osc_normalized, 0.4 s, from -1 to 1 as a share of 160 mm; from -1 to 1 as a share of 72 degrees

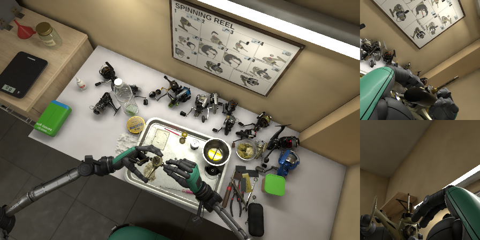R 516 9 221, 11 99 0, 35 -4 94, 20, tips 15 29 125, 24 64 126, 6 64 125, -10 40 66, -22 39 59. L 502 60 232, -10 -99 0, -99 10 6, 84, tips 15 6 125, 24 -91 126, 5 -97 126, -10 -43 56, -22 -42 51. Base. Camera 399 -78 1039, 34 12 -93, 35 -94 0

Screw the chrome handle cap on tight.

[0.002, -0.006, -0.006, -0.056, -0.532, 0.002, 0.57, 0.000, 0.000, 0.000, 0.000, 0.000, 0.000, 0.000, 0.000, 0.000, 0.000, 0.000, 0.000, 0.000, 0.000, 0.000, 0.000, 0.000, 0.000, 0.000, 0.000, 0.000, -0.44, 0.000, 0.000, 0.000, 0.000, 0.000, 0.000, 0.000, 0.000, 0.000, 0.000, 0.000, 0.000, 0.000, 0.000, 0.000, 0.000, 0.000, 0.000]
